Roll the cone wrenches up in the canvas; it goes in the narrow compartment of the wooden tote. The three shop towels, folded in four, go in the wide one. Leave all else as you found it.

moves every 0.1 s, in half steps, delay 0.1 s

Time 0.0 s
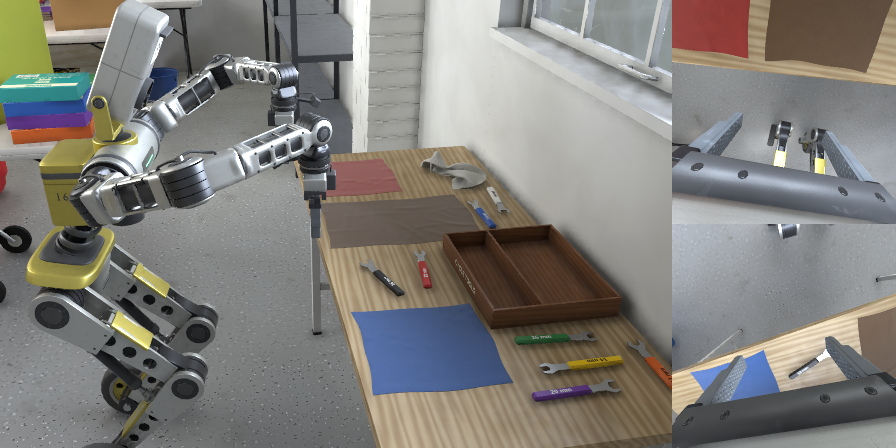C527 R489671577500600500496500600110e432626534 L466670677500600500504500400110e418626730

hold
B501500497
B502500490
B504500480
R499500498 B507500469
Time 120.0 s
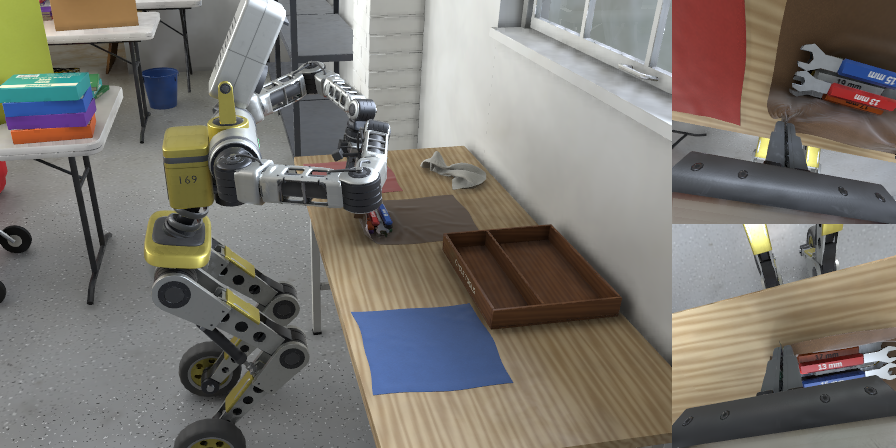C527 R515696642481598497483500599002e513648573 L507696688481598496517500401003e482637752

R531496505497500518500 L531496505498500520500
R538498507495500525500 L538498507497500524500
R538500507495500525500e509500537 L538502507495500525500
R538506507497500524500e510494539 L537506505494500523500e524518468
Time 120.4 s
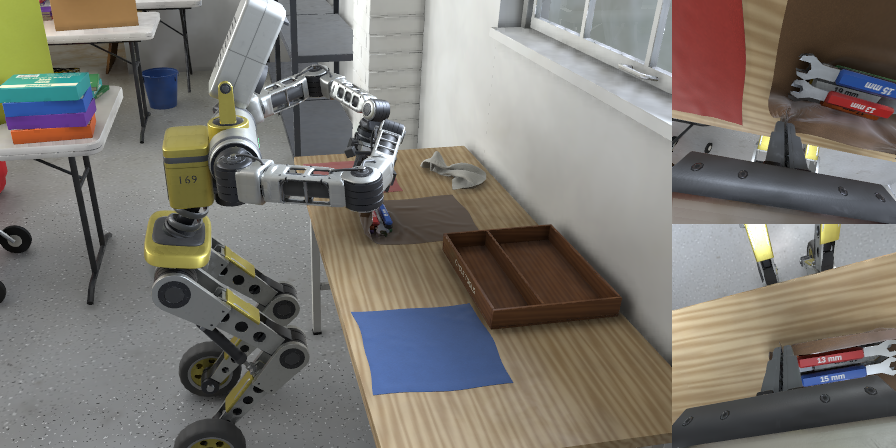C527 R521695643467594494484500599002e515649579 L514695689467594495517500401003e487641747

R538508507497500524500e509492543 L537508505496500522500
R535514506496500522500e508492546 L537512505496500522500
R535520504494500523500e508502554 L535520506497500524500
R533520505496500522500e507504556 L533520506496500522500
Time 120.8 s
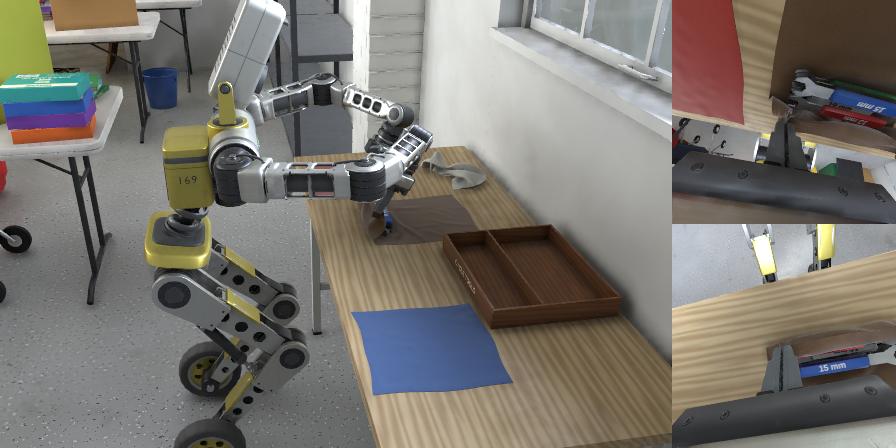C527 R529698645451587492483500599002e517648590 L522698690451587491517500401003e493645738

R531524505496500520500e504508561 L531524505498500520500
R527530506497500518500e501522558 L527532506497500518500
R522530504498500515500e502530554 L522532504498500515500
R513520500498500507500e499518532 L513520502499500509500
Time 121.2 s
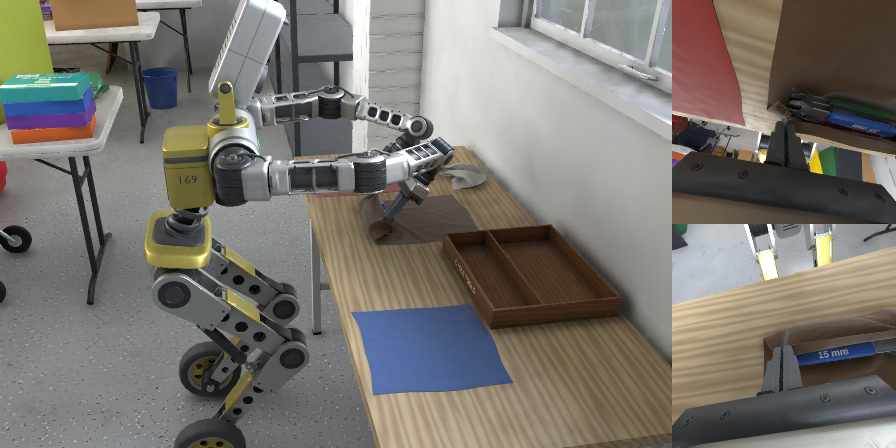C527 R535703646438578490483499599002e518652602 L528703691439578489517500401003e497652726

R506508500
hold
R500500500500500500500
R500500500
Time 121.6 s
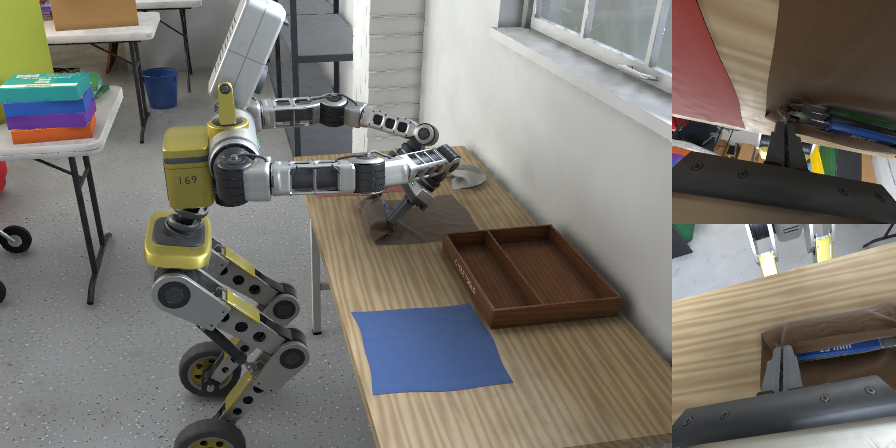C527 R536705646437577489483500599002e518653604 L529705691437577489516500401003e497653725

R504502501 L504502501
R506504500500500500513 L507504502500500500513
R508504498 L506504505
R506502494500500500517 L503502510500500500515
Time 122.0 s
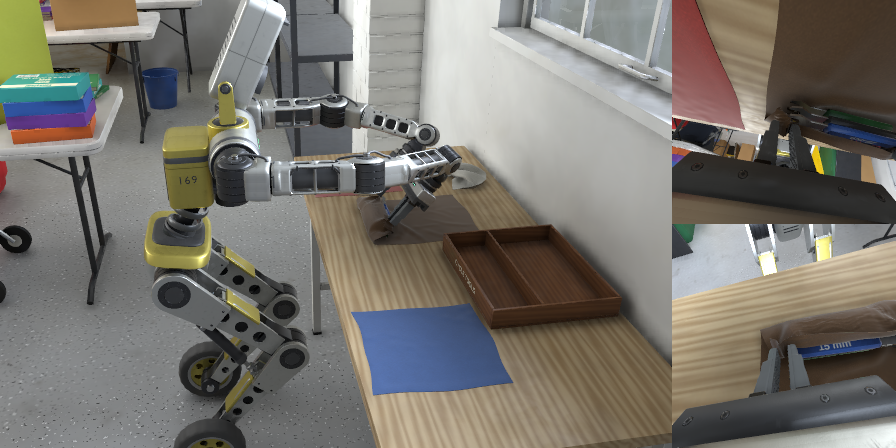C527 R537705646437577489483500599015e518654605 L530706692437577489517500401016e498654723

R503500491 L501500510
R503500491 L501500510
hold
R502498499499500498505 L501498502500500500505
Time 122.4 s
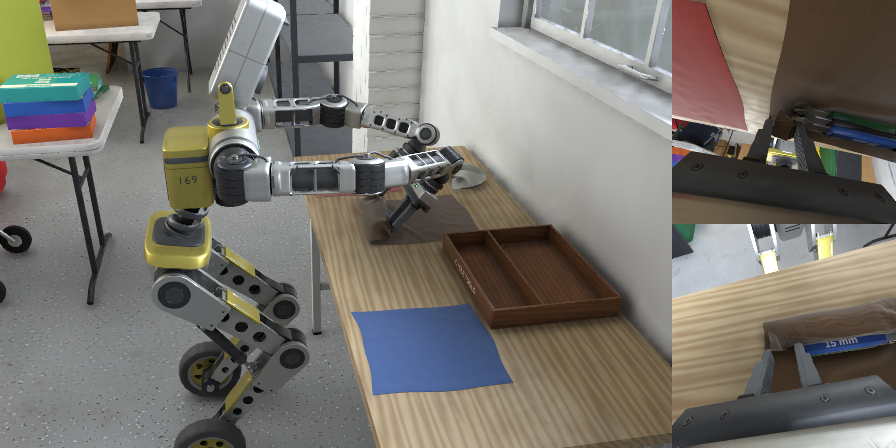C527 R538705644437577490483500599030e518654604 L530706694437577489517500401031e498654724

R511492501500500494500 L509492503502500493500
R521484502502500485505 L520484504504500484504
R526482502504500480500 L527480506504500480500
R530482501506500477500 L529482506504500478500
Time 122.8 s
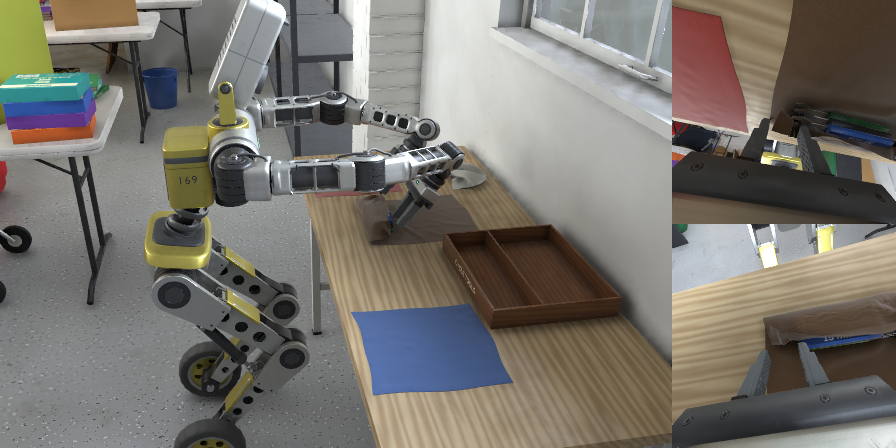C527 R541703644444582490483500599040e518650603 L534703695444582491517500401040e497651725

R537482503504500474500 L535484506504500474500
R544482505505500467503 L542484506505500467504
R545484505506500465500 L545484505506500465500
R545486505508500464500 L545484503505500463500
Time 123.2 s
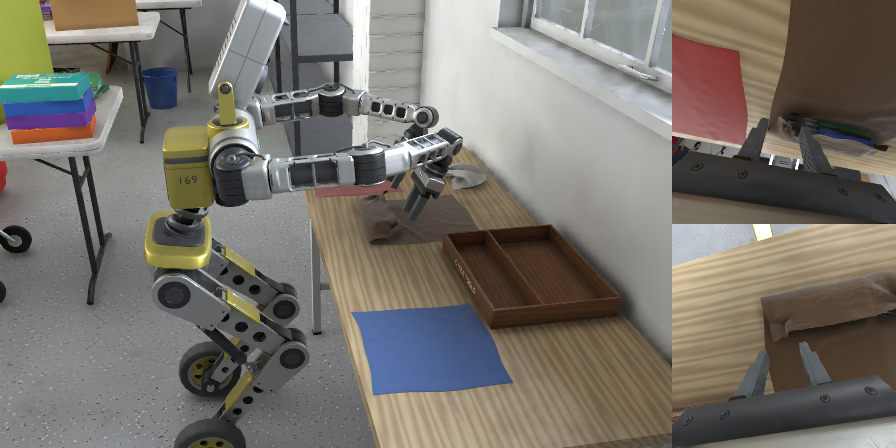C527 R550699645464593494483500599043e517645599 L542699696464593494517500401044e496645728

R547484504508500464500 L545484503505500463500e489466520
R547484504507500462503 L545484505505500463503
R547486504505500463500 L545486505508500464500
R544486505506500467500 L543486504506500467500
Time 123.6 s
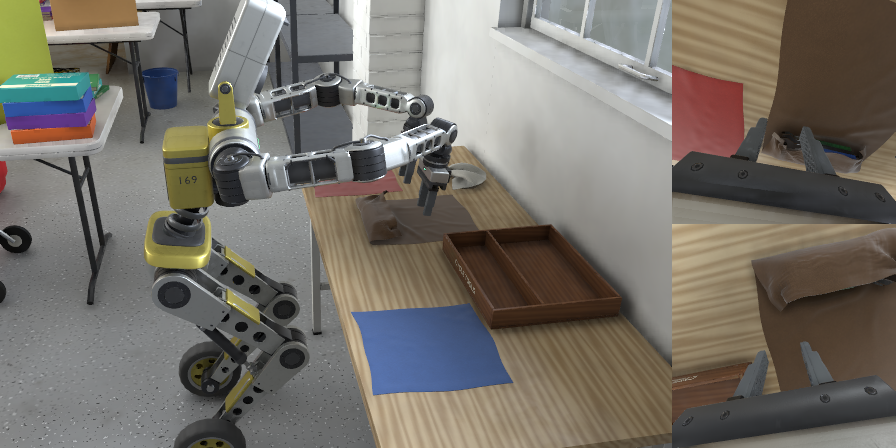C527 R560696646491600498483500599046e517640594 L552696697490600499517500401047e494639732

R526490504504500480500 L528490502504500478500
hold
R502502499
R500502500500500500500
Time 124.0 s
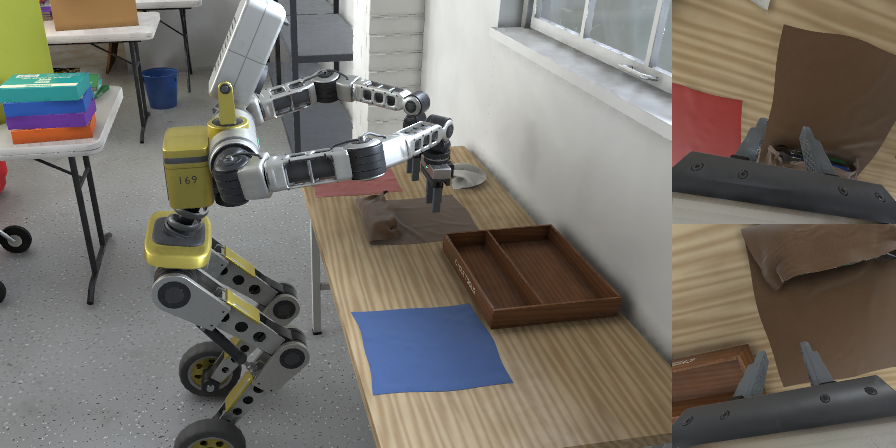C527 R564695647500600500483500599046e516639592 L555695697500600500517500401047e493638734

R500500500
hold
L501502502
hold
L501502502
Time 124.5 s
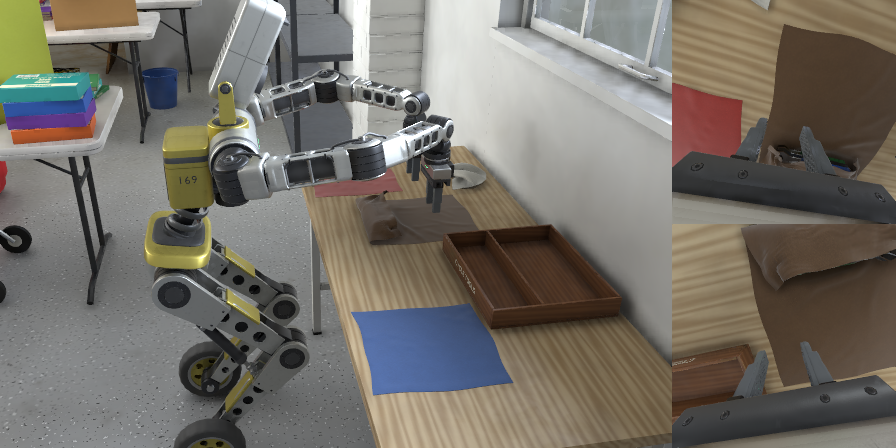C527 R564695647500600500483500599046e516639592 L555695697500600500517500401047e493638734

hold
hold
hold
R528512504502500487500 L528510504503500489500
R557524510503500476500 L557522510503500476500
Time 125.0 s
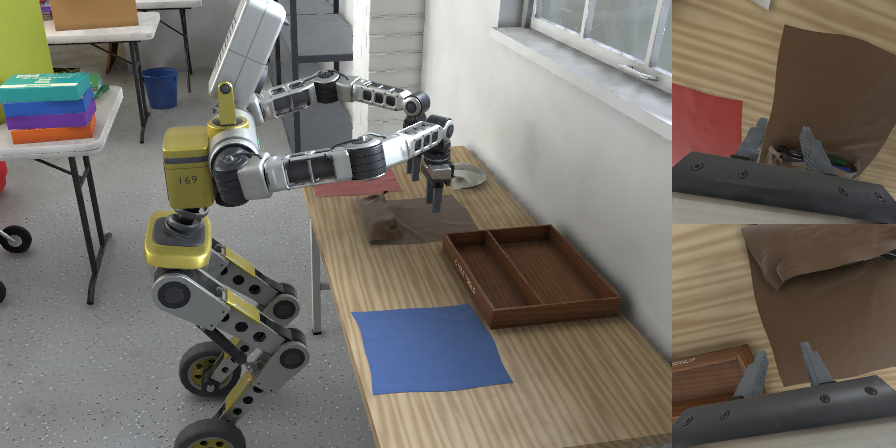C527 R566695647503600501483500599046e516639592 L557696698503600501517500401047e493639733

R569530512504500472500 L570528510504500472500
R569528512506500471500 L569528512506500471500
R569526512506500471500 L568526510506500471500e506514486
R569526512506500471500 L568526510506500471500e507516483
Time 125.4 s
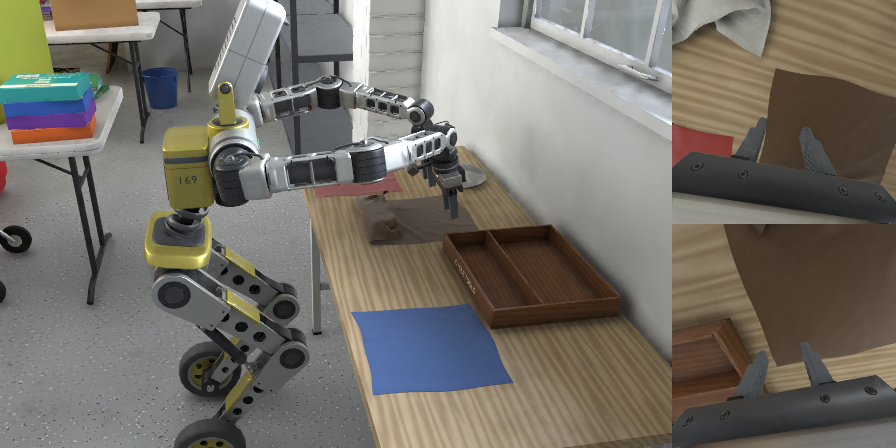C527 R581702649524597504483500599046e517643596 L572702700523597504517500401047e495642730

R567528513504500472500 L568526510504500472500e509518481
R562528510504500474500 L563528508504500474500e509528481
R549530508503500482500 L548530506503500482500e508530479
R533530506501500491500 L533532505501500491500e506528477
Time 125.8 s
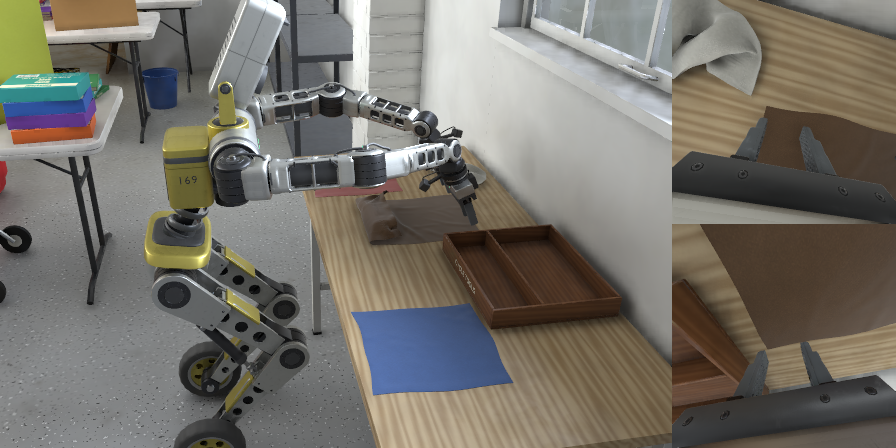C527 R593708652540591507483500599046e518648600 L585708702540592507517500401047e497648726

R520530504501500496500 L520530504501500496500e503520482
R513528502 L513528502
R509520501 L509520501
R503514501 L504516499
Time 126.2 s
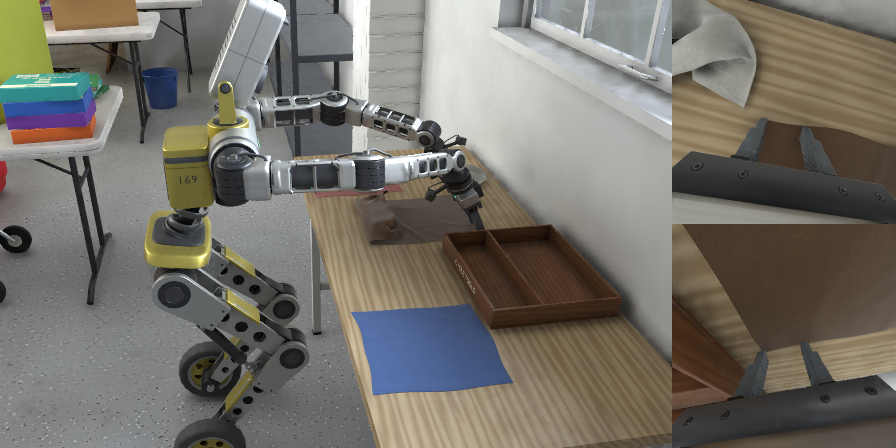C527 R597714652542591507483500599046e518653605 L588714702541591507517500401047e498652721

R500508500 L500510500
R500508500 L500506500
R500506500 L500504500
L500504500
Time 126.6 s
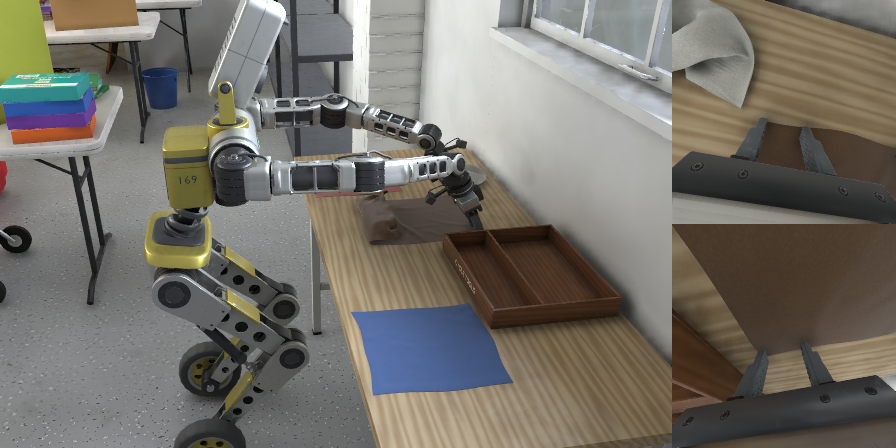C527 R597715652542591507483500599046e517653605 L588715702542591507517500401047e498653721

hold
hold
R500504500500500500493 L500504500500500500492
R501504502500500500490 L499504498500500500490
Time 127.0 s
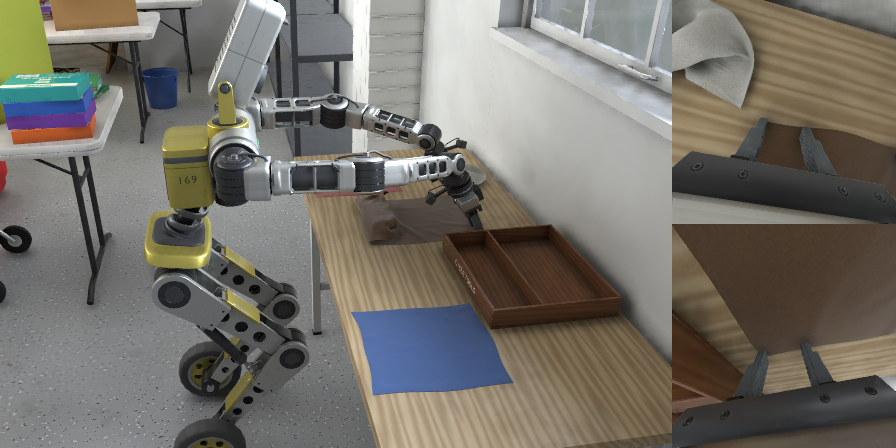C527 R597715652542590507483500599046e518653605 L588715702542591507517500401039e498653721

R499504503 L499504498500500500495
R499504503501500502490 L499504498500500500490
R499504503 L501504497
R499504503500500500490 L501504497501500502496
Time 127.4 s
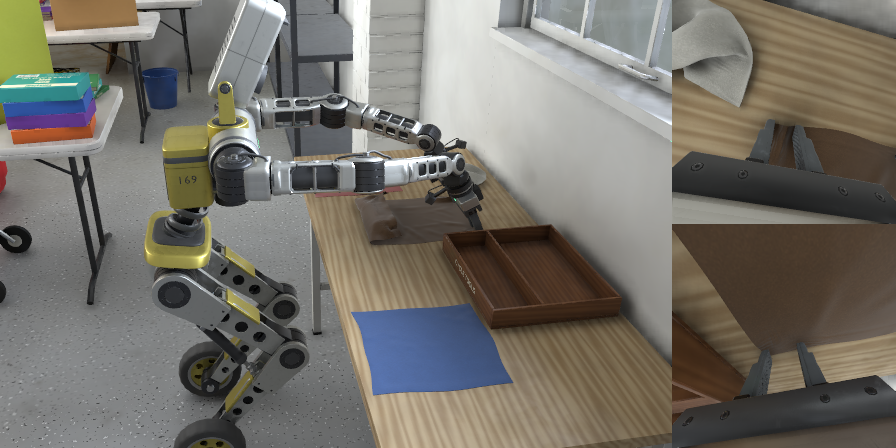C527 R597715653542591507484500599036e517653605 L589715702542590507517500401027e498653721

R499504503500500500490
R501504502500500500490 L499504498500500500493
R501504504501500502490 L499504498
R499504504501500502490 L499504498500500500495
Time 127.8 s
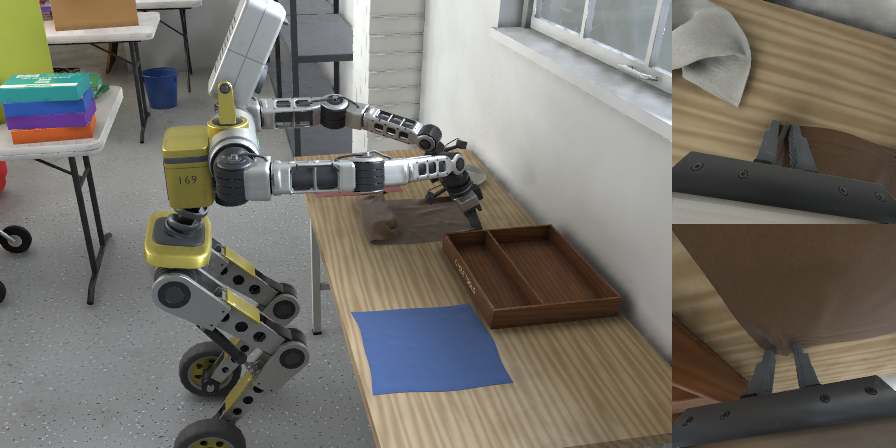C527 R597715653542590507484500599016e517654606 L589715701542590507517500401016e498653721

R499504503500500500494 L501504496
R499504503498500501492 L501504496501500502496
R499504503
R499504504500500500495 L499504498498500501495
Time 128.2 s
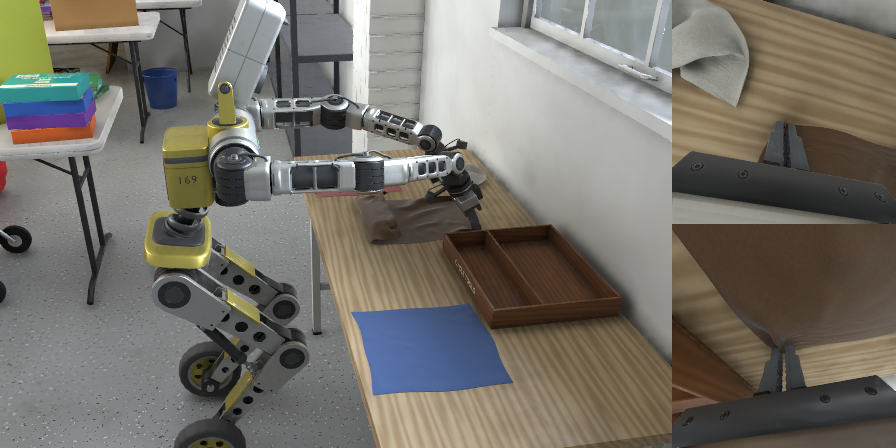C527 R596715654542591507484500599006e517654606 L589715701542591508517500401005e498653720

hold
R501504502 L501504497
hold
hold
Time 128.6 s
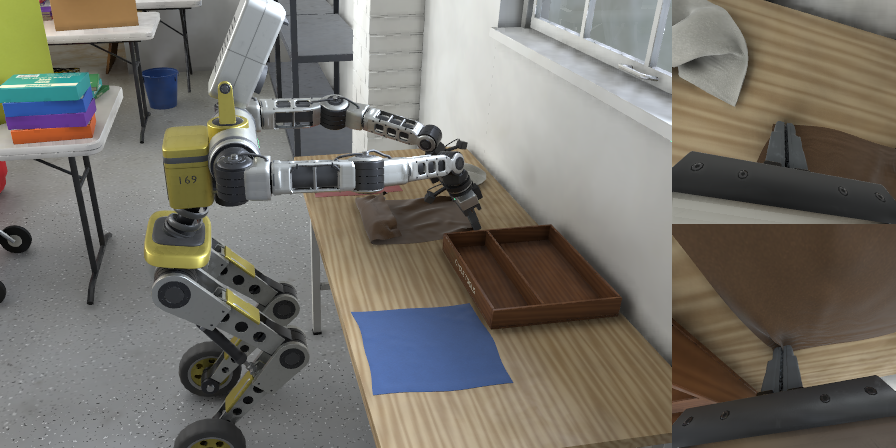C527 R596715654542590507484500599002e517654606 L589715700542590507517500401002e498654720

hold
R491482499 L491482499
R484458496 L484460495
R477442493 L477442494502500499500
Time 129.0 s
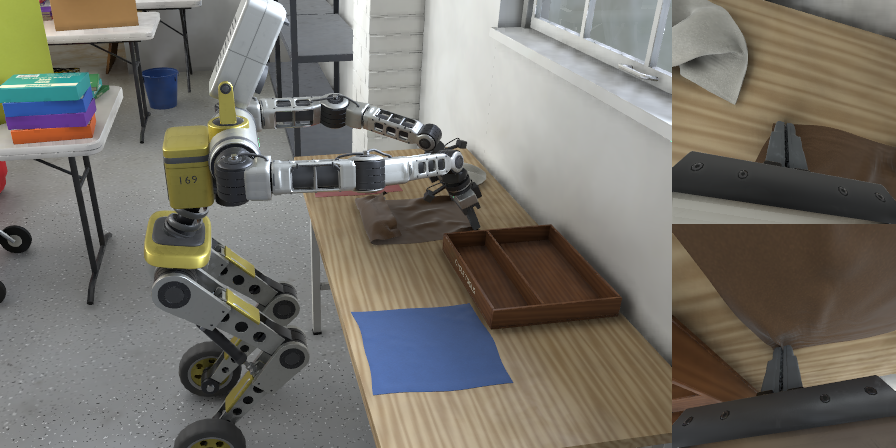C527 R595711654542590507484500599002e518650603 L587711700542590507517500401002e498650723

R470442492 L470442492502500499500
R462442491501500497500e494446454 L462440493501500497500e482446543
R453438491501500496500 L454438493501500496500e475442548
R447436491501500496500 L448436493501500496500e472444546
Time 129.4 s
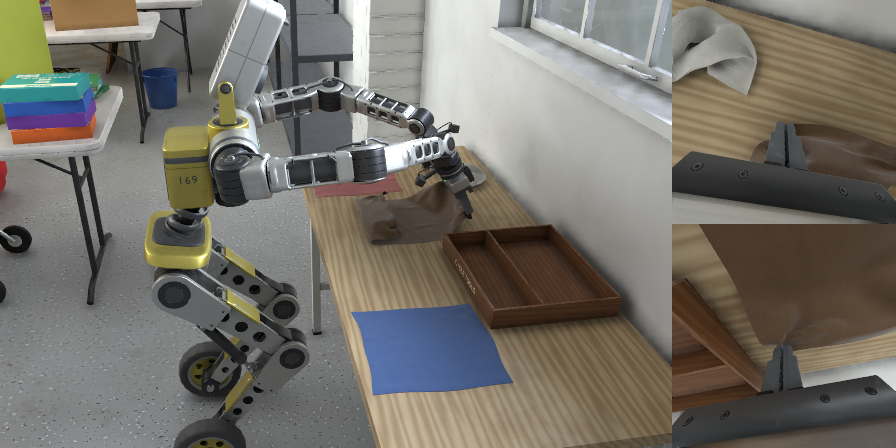C527 R587698652544589507483500599002e516639593 L579698698544589508517500401002e494639731

R447436491501500496500 L445436492501500496500e469448543
R445436492501500496500 L445438490501500496500e469452537
R445438490501500496500 L445440490501500496500e468456533
R443440490501500496500 L442440489501500496500e469458528
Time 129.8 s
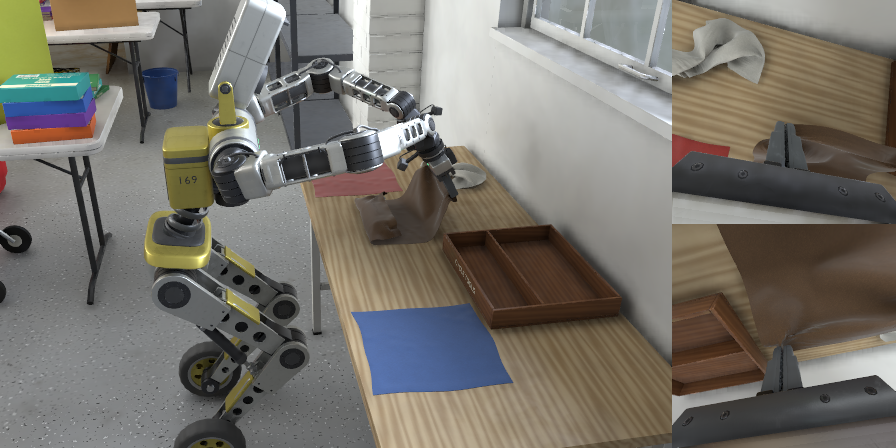C527 R575684650548588508484500599002e513629584 L567684696548587508517500401002e488629740

R440444489501500496500 L440442489501500496500e468460526
R436446488501500496500 L438446490501500496500e468462525
R436450488501500496500 L434450489e467466523
R434452489 L433454487499500498500e468468518
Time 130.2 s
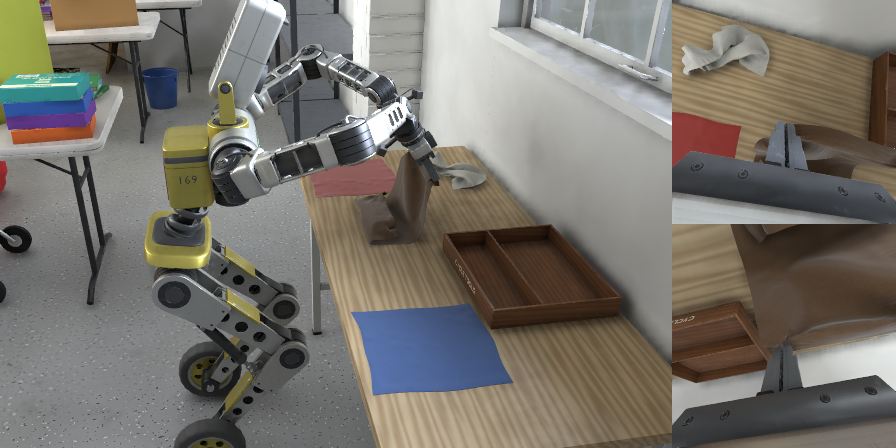C527 R561672648551585509483500599002e507622576 L554673694551586509517500401002e481621745

R432456490 L433456487499500498500
R432462490500500500500 L432462490
R434468489 L434468489501500502500
R436478488499500504500 L436478488499500504500
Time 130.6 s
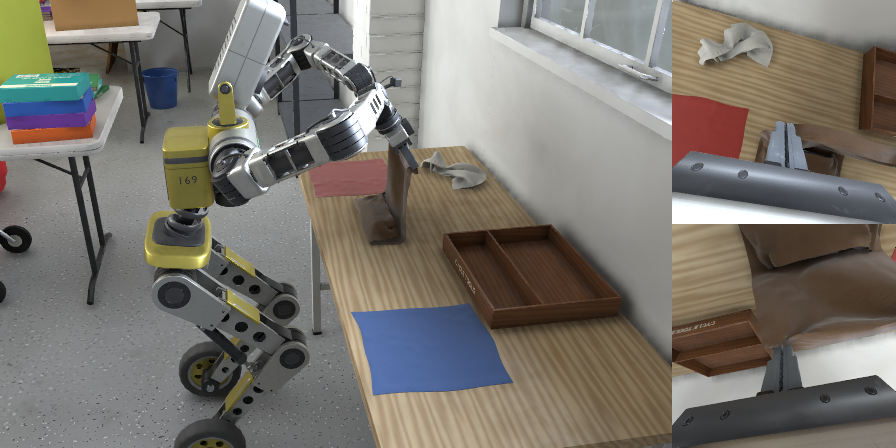C527 R547664646552585509483500599002e502617570 L539664691552585509517500401002e474615749

R436486488 L436486488500500506500e477480507
R436496490498500507500 L436494490500500506500
R443500490499500509500 L443500490498500507500
R467502494 L465504494500500506500
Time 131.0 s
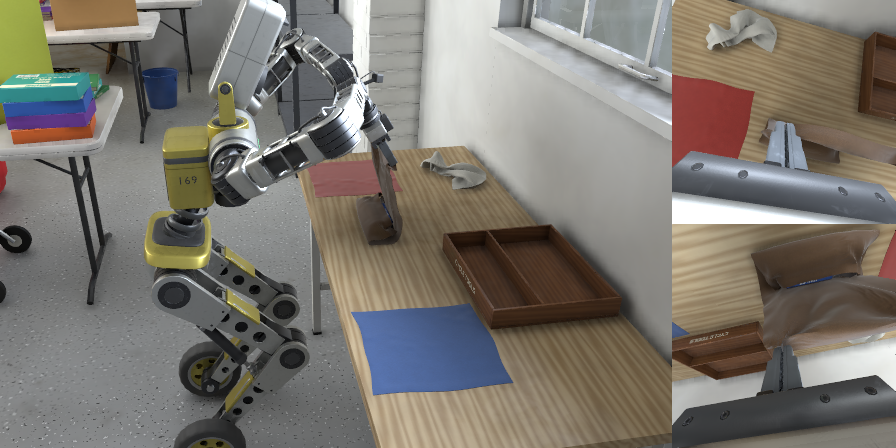C527 R534662643548587508483500599002e499614567 L526662689548587508517500401002e470612751

R489502497
hold
L500500500
hold
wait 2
